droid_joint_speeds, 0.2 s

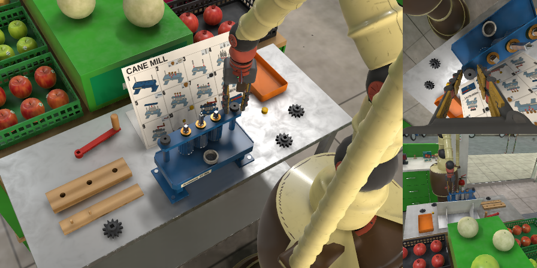R joints 2 5 39 106 0 30 32, 481 -12 221, 0 0 -100, 55 84 0, 40. Torso joints 312. Base. Camera -171 591 1233, 48 -36 -80, -56 -83 3

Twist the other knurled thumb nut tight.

[0.01, 0.00, 0.00, 0.00, 0.00, 0.01, -2.23, 0.70, 0.000, 0.000, 0.000, 0.00]
